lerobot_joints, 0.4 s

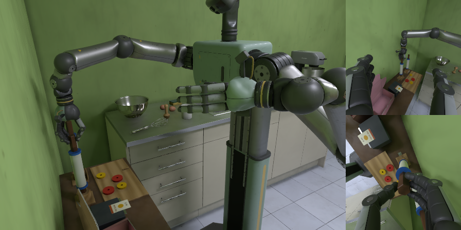R joints 106 14 -122 49 -78 30 150, 690 -212 315, 0 0 -100, 90 -43 0, 20, tips 0 -18 145, 23 13 145, 0 20 147, -23 13 145. L joints -6 53 50 128 -65 38 167, 432 286 569, 46 -88 -7, -89 -46 0, 126, tips 0 76 145, 23 -74 147, 0 -74 147, -23 -74 147. Torso joints 878. Base. Camera 788 753 728, -48 -80 -35, -85 53 -4
{"right_j1.pos": 105.8, "right_j2.pos": 13.7, "right_j3.pos": -121.8, "right_j4.pos": 49.4, "right_j5.pos": -78.2, "right_j6.pos": 29.6, "right_j7.pos": 150.2, "right_grip.pos": 16, "right_thumb_x.pos": 0.0, "right_thumb_y.pos": -18.1, "right_thumb_z.pos": 144.6, "right_index_x.pos": 23.0, "right_index_y.pos": 12.6, "right_index_z.pos": 145.3, "right_middle_x.pos": 0.0, "right_middle_y.pos": 19.7, "right_middle_z.pos": 147.1, "right_ring_x.pos": -23.0, "right_ring_y.pos": 13.0, "right_ring_z.pos": 145.5, "left_j1.pos": -5.7, "left_j2.pos": 53.5, "left_j3.pos": 49.9, "left_j4.pos": 127.6, "left_j5.pos": -64.8, "left_j6.pos": 38.4, "left_j7.pos": 166.7, "left_grip.pos": 100, "left_thumb_x.pos": 0.0, "left_thumb_y.pos": 75.8, "left_thumb_z.pos": 144.9, "left_index_x.pos": 23.0, "left_index_y.pos": -74.1, "left_index_z.pos": 146.5, "left_middle_x.pos": 0.0, "left_middle_y.pos": -74.1, "left_middle_z.pos": 146.5, "left_ring_x.pos": -23.0, "left_ring_y.pos": -74.1, "left_ring_z.pos": 146.5, "t1.pos": 877.7, "forward.pos": 0.0, "left.pos": 0.0, "turn_left.pos": 0.0}

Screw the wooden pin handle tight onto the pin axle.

{"right_j1.pos": 109.0, "right_j2.pos": 12.9, "right_j3.pos": -130.2, "right_j4.pos": 53.4, "right_j5.pos": -71.4, "right_j6.pos": 35.8, "right_j7.pos": 119.3, "right_grip.pos": 19, "right_thumb_x.pos": 0.0, "right_thumb_y.pos": -19.9, "right_thumb_z.pos": 144.9, "right_index_x.pos": 23.0, "right_index_y.pos": 14.1, "right_index_z.pos": 145.3, "right_middle_x.pos": 0.0, "right_middle_y.pos": 21.6, "right_middle_z.pos": 147.5, "right_ring_x.pos": -23.0, "right_ring_y.pos": 15.0, "right_ring_z.pos": 145.5, "left_j1.pos": -5.8, "left_j2.pos": 53.4, "left_j3.pos": 49.8, "left_j4.pos": 127.6, "left_j5.pos": -64.8, "left_j6.pos": 38.4, "left_j7.pos": 166.6, "left_grip.pos": 100, "left_thumb_x.pos": 0.0, "left_thumb_y.pos": 75.8, "left_thumb_z.pos": 144.9, "left_index_x.pos": 23.0, "left_index_y.pos": -74.1, "left_index_z.pos": 146.5, "left_middle_x.pos": 0.0, "left_middle_y.pos": -74.1, "left_middle_z.pos": 146.5, "left_ring_x.pos": -23.0, "left_ring_y.pos": -74.1, "left_ring_z.pos": 146.5, "t1.pos": 878.5, "forward.pos": 0.0, "left.pos": 0.0, "turn_left.pos": 0.0}
